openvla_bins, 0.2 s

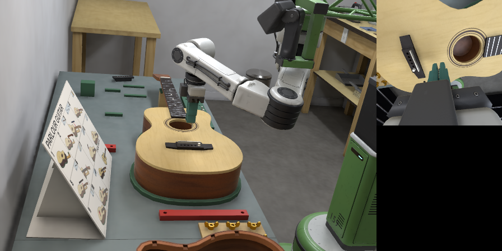R 8 -24 1484, -12 90 42, -16 -43 89, 7. Base. Camera 1624, 12 -90 -41

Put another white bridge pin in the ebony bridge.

133 144 92 128 128 128 0 128 128 128
